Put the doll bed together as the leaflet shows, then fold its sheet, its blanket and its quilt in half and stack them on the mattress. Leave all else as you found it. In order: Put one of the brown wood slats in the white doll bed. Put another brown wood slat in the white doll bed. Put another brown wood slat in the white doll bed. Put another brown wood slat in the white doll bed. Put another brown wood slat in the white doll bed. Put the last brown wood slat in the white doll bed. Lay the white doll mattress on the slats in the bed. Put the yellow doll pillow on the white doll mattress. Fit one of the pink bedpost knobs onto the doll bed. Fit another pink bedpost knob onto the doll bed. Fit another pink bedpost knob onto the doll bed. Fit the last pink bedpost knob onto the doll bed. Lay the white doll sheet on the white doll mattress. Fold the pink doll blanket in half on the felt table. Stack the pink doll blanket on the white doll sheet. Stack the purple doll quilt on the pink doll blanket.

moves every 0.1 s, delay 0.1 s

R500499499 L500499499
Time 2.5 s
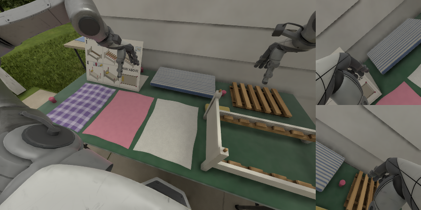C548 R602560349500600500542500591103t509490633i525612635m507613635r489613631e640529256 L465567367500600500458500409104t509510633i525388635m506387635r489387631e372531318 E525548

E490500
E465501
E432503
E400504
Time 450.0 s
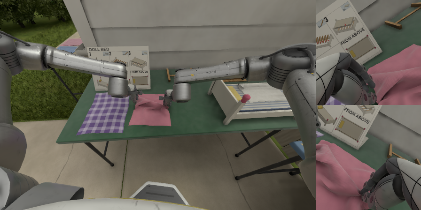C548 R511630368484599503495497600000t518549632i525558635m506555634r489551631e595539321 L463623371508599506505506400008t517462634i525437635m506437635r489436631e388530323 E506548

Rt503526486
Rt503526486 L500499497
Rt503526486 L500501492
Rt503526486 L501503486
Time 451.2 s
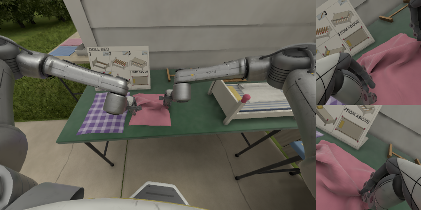C548 R511630368484599503495497600000t518549632i525558635m506555634r489551631e595539321 L464629351508600505505504400008t517462634i525437635m506437635r489436631e387534323 E506548

Rt503526486 L501510483499500500500
Rt503526486 L501510490
Rt503526486 L501510494
Rt503526486 L500510497
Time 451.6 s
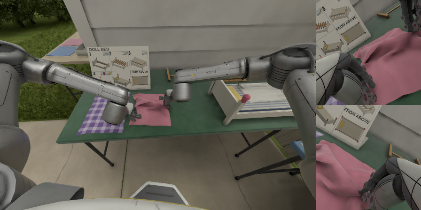C548 R511630369484599503495497600000t518549632i525558635m506555634r489551631e595539321 L464633343508600504505503400008t517462634i525437635m506437635r489436631e387538324 E506548

Rt503526486 L500508499
Rt503526486 L500505499
Rt503526486 L501503499
Rt503526486 L501502499
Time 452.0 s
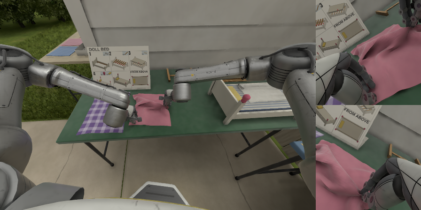C548 R511630369484599503495497600000t518549632i525558635m506555634r489551631e595539321 L464637343508600504505503400008t517462634i525437635m506437635r489436631e388541325 E506548

Rt503526486
Rt503526486 L501502497m500500501
Rt503526486 L501502495
Rt503526486 L502502493t500501501
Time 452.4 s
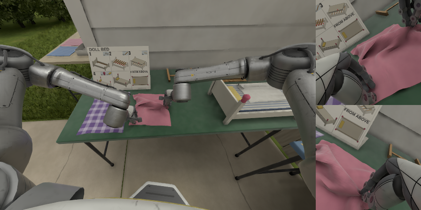C548 R511630369484599503495497600000t518549632i525558635m506555634r489551631e595539322 L464637343508600504505503400008t517461634i525437635m506437635r489436631e388541325 E506548

Rt503526486 L503502490t500502501
Rt503526486 L503502487499500500500
Rt503526486 L503503486t500502500m500504499
Rt503526486 L504504486t500501500m500507498
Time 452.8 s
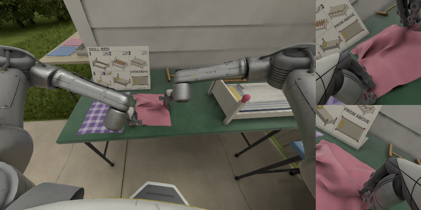C548 R511630369484599503495497600000t518549632i525558635m506555634r489551631e595539321 L464636340507600505505504400011t517462635i525437635m507431637r489436631e389542325 E506548

Rt503526486 L504504485m500510497
Rt503526486 L504504485m500511497
Rt503526486 L503503486t500499500m500512497
Rt503526486 L503503487m499512497
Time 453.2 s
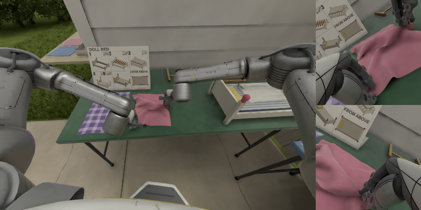C548 R511630369484599503495497600000t518549632i525558635m506555634r489551631e595539321 L466636335507600505505505400012t516463635i525437635m507433636r489436631e390544326 E506548

Rt503526486 L502503489
Rt503526486 L502502490
Rt503526486 L502502492
Rt503526486 L501501494t500502500
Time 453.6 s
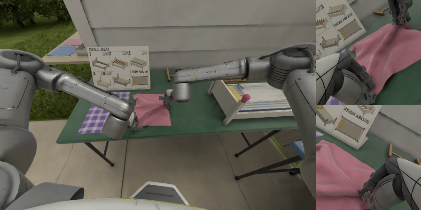C548 R511630369484599503495497600000t518549632i525558635m506555634r489551631e595539321 L466637332508600504505504400005t517460634i525436635m506441635r489436631e391546327 E506548

Rt503526486 L501499496i500501500m500502499
Rt503526486 L500496497t499503500m500501499
Rt503526486 L500492498m500499500e502491501
Rt503526486 L501488500t500500501m500496501e501489500
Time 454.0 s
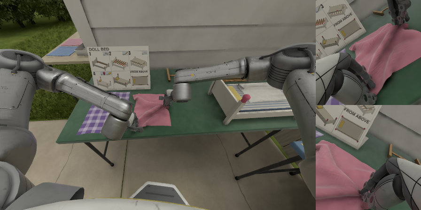C548 R511630369484599503495497600000t518549632i525558635m506555634r489551631e595539321 L466636331508600503505503400007t516463634i525437635m506442634r489436631e392546327 E506548

Rt503526486 L501486505t500499500m500495502e498486498
Rt503526486 L500485510
Rt503526486 L499485517
Rt503526486 L498486523
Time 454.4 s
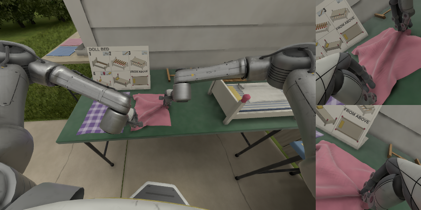C548 R511629369484599503495497600000t518549632i525558635m506555634r489551631e595539321 L466630334508600504505503400008t516462634i525437635m506438635r489436631e391539327 E506548

Rt503526486 L498488528
Rt503526486 L498489531
Rt503526486 L500492533
Rt503526486 L501494533
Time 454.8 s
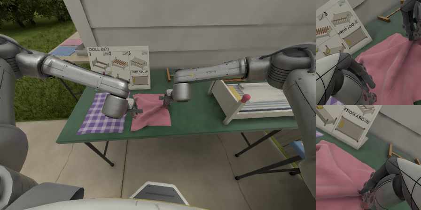C548 R511629369484599503495497600000t518549632i525558635m506555634r489551631e595539321 L465626345508600503505503400009t516462634i525437635m506437636r489436631e388533324 E506548

Rt503526486 L502496531
Rt503526486 L503498528
Rt503526486 L503498523
Rt503526486 L502498516
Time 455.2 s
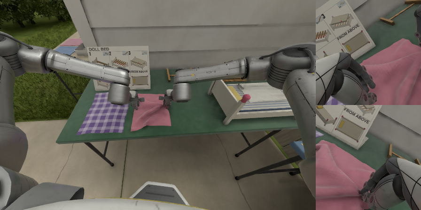C548 R511630368484599503495497600000t518549632i525558635m506555634r489551631e595539321 L466624359507600503505503400009t516462634i525437635m506437636r489436631e388531324 E506548

Rt503526486 L501499508
Rt503526486
Rt503526486 L501499499
Rt503526486
Rt503526486
